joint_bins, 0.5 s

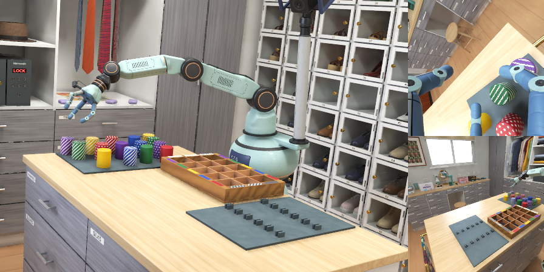R joints 19 61 36 39 41 127, 831 -179 188, 71 17 -68, -66 -16 -73, 78, tips 0 -46 147, 40 24 146, -41 24 146. Torso joints 299. Base. Camera 1680 1884 601, -58 -79 -20, -81 57 10

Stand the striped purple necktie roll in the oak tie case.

128 128 128 128 128 128 139 128 128 128 128 128 128 128 128 128 128 126 103 128
